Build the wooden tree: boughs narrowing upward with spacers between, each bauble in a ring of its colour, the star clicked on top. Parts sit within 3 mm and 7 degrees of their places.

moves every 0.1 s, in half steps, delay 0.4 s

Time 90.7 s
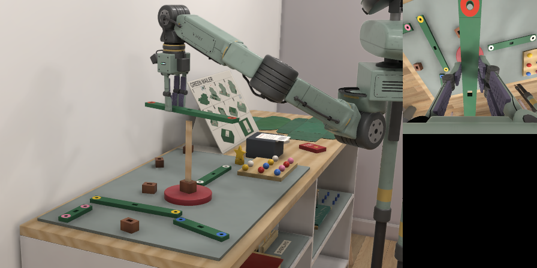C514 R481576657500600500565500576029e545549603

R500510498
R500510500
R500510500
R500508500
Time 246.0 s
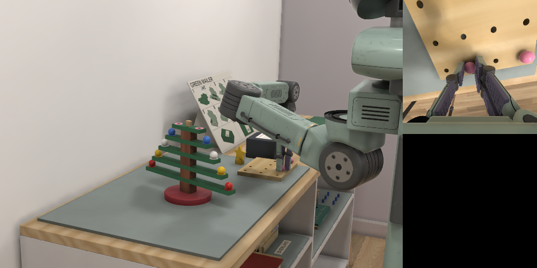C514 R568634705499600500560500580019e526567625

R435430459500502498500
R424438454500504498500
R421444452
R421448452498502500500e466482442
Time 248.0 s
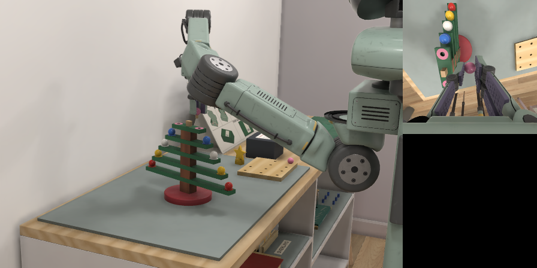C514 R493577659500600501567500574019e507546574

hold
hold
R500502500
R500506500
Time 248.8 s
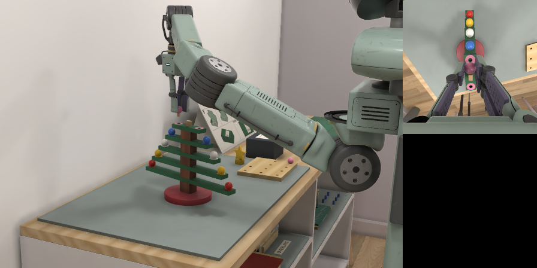C514 R484576654500600500568500573019e506547572

R500510500
R500510500
R500512500
R500512500
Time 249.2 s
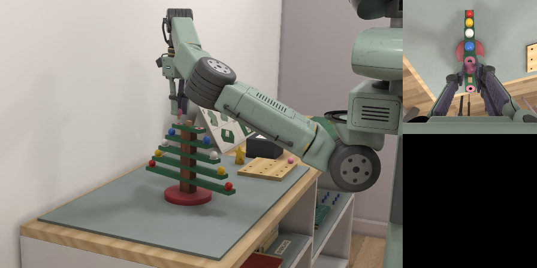C514 R484579654500600500568500573019e505548571

R500512500
R500512500
R500512500
R500508500
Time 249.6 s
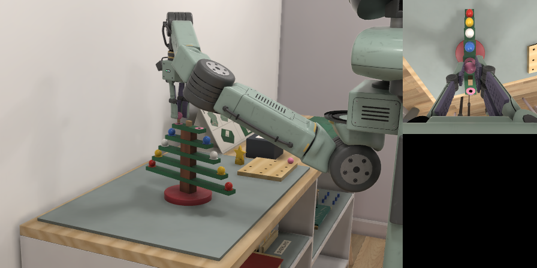C514 R484581654500600500568500573019e505549571

R500504500
hold
hold
R500500500500500500510
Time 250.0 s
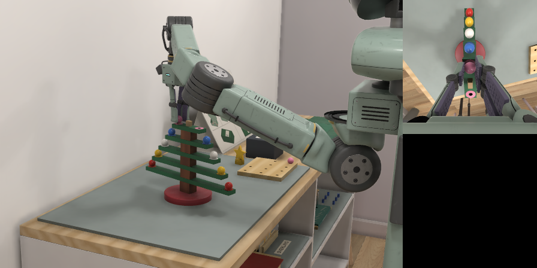C514 R484584654500600500568500573019e504550570

hold
hold
hold
hold
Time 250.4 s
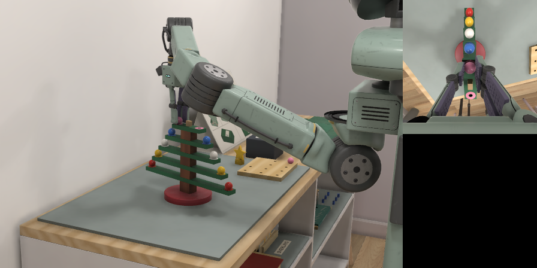C514 R484584654500600500568500573020e504550570

hold
R500480500500504500500
R505460503500510500500
R517460512500520500500
R532474523500530500500
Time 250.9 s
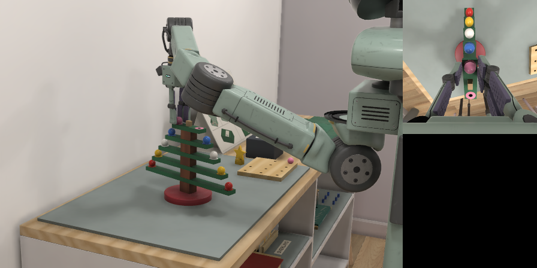C514 R484584654500600500568500573029e504550570

R548492538500534500500
R565504551500536500504
R573516559500534500500
R577524560500532498500
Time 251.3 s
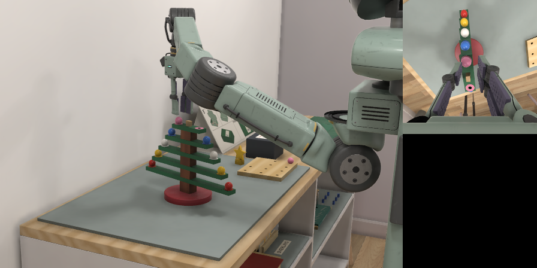C514 R488577657500600500578500563029e506547574

R577530560500530498500
R577534560500530500500
R575536559500530500500
R573538559502528500500
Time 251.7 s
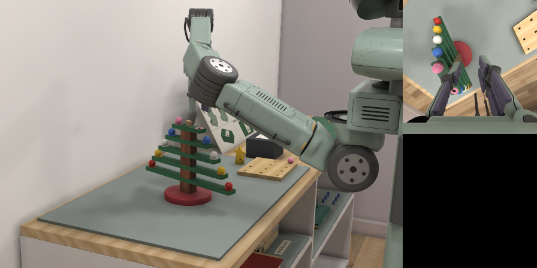C514 R504580669500600500592500540033e508548584

R575540559502528500500
R575540559500530500500
R573540559500530500500
R573542557502528500500
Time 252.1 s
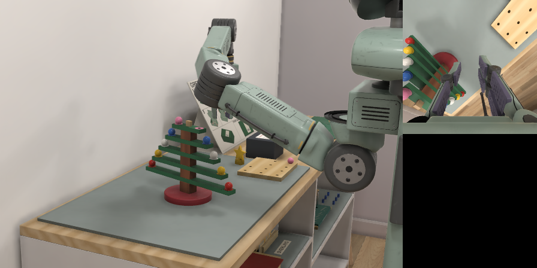C514 R520587682500600500598500518033e511552596

R573542557502528500500
R571540558502528500500
R575544559500528500500
R573544557500528500500
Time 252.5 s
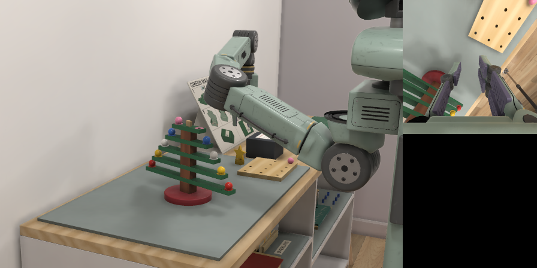C514 R537597695500600499600500496033e517557610

R573544557502528500500
R573544557502530500500
R573546557502530500500
R573546557502532500500
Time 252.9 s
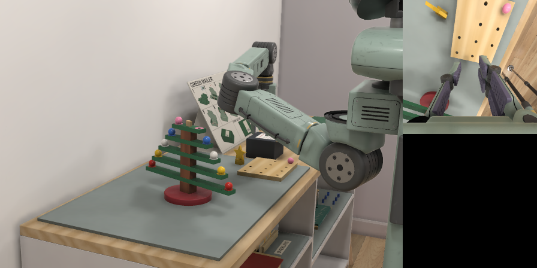C514 R553606708500600499597500474033e527562624

R563544551502532500500
R555544543502534500500
R538540530502532500500
R521530518502526500500
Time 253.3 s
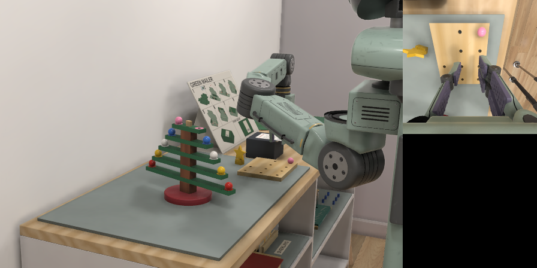C514 R569616720500600499588500452033e541568636

R508516508502516500500
hold
hold
hold
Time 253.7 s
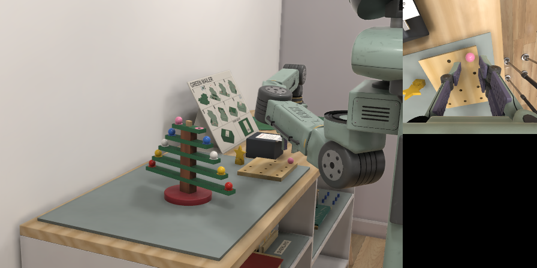C514 R578625727500600500575500433033e551573642

hold
R500516500
R498534498
R498542498
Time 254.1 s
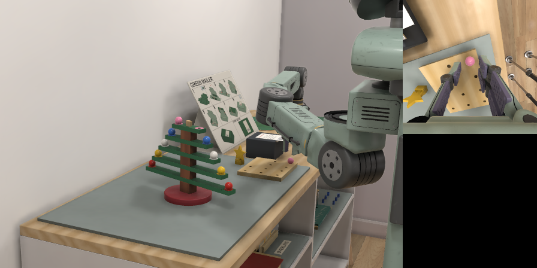C514 R578625728500600500573500432033e551574642

R500534500500500500478
R502520500
R500510500
hold
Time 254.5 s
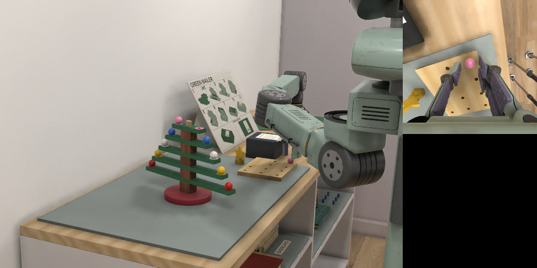C514 R578631727500600500573500432033e550576642

hold
hold
hold
hold
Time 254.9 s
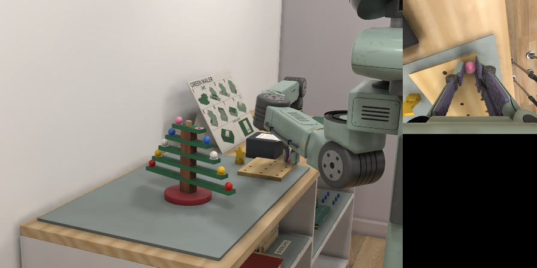C514 R578634727500600500573500432020e549578642

R500478500
R497452497500504500500
R481432480500514500500
R462430459500522500500
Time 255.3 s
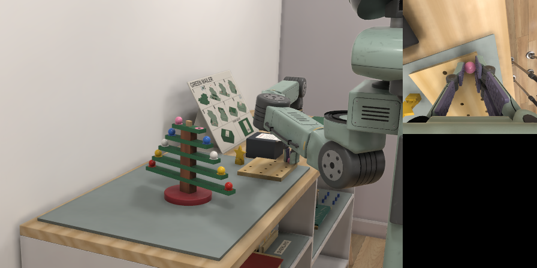C514 R578634727500600500573500432019e549578642

R448436442500524500500
R442448435498520500500
R439454432498518498500
R434454429498518498500
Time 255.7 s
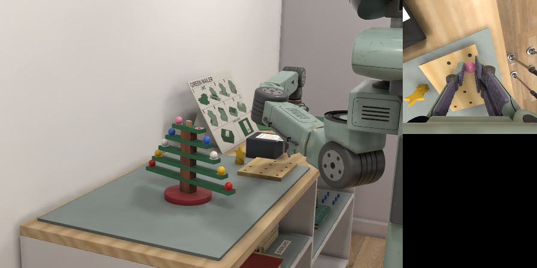C514 R574621723500600501566501425019e544571638

R434456429498516498500e434486437
R437458430498516500500
R436458428498518500500
R436458426498518500500
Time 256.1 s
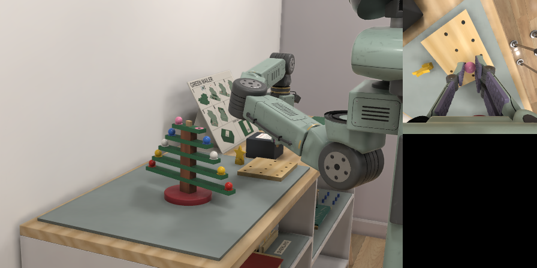C514 R561610708500600501554501416019e527565625

R434458429498516498500
R435460431498516498500
R434458429498516500500
R434458427500516500500
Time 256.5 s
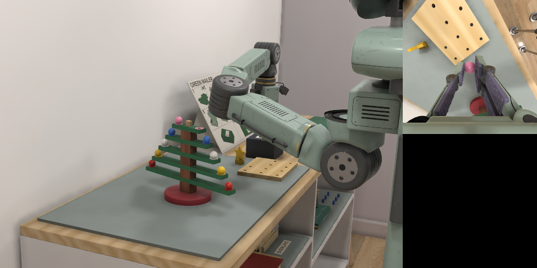C514 R547601693500600501543501410019e515561610

R437460430500516500500e475482428
R437460430498516500500e485468424
R437460430498518498500e487474427
R436462428498518500500
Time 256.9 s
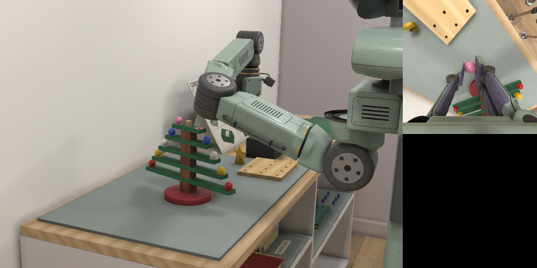C514 R532592677500600501532501405019e507559594

R434464427498516500500
R437466430500516500500e495486431
R434468429500520500500e502476428
R437472430498522500500
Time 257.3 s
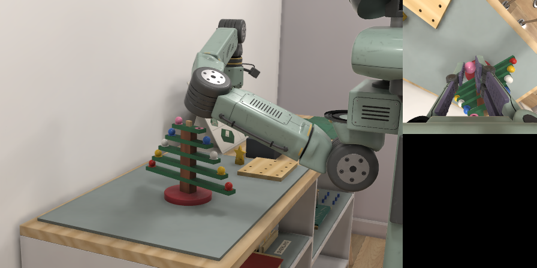C514 R518583661500600501519501402019e503554578

R451488446498522500500
R465502463498520500500
R484504483498512500500
R497502495
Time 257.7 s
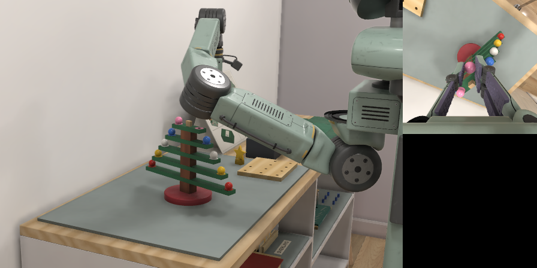C514 R504576646500600501504501400019e503551563

R500500500500500502500
hold
hold
R500506500e503492495
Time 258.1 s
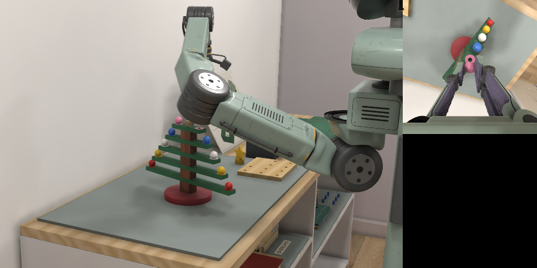C514 R499576641500600500494500400019e502553559

R502510500e504490491
R502510500e504490491
R500512500e504490491
R500512500e503494493
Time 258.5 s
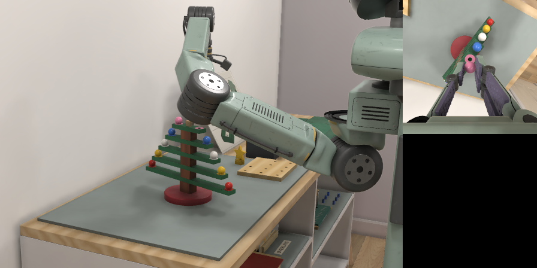C514 R499577641500600500495500400019e502552558

R500510500
R500510500
R500512500
R500512500
